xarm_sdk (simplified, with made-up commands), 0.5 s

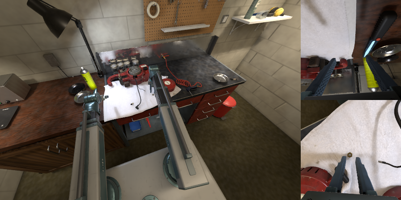R 662 -262 46, -1 1 -100, 47 88 0, 24. L 663 170 116, 71 0 -70, 1 100 0, 80. Camera 34 -25 741, 60 -20 -77, -32 -95 0
right.set_servo_cartesian([661.5, -261.6, 45.7, 179.9, -0.4, 151.8])
right.set_gripper_position(260)
left.set_servo_cartesian([663.4, 170.4, 116.3, 179.7, 45.2, 179.4])
left.set_gripper_position(850)

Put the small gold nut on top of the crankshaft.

right.set_servo_cartesian([658.0, -262.4, 46.1, 179.9, -0.2, 153.2])
left.set_servo_cartesian([663.2, 170.4, 116.3, 179.7, 45.2, 179.4])
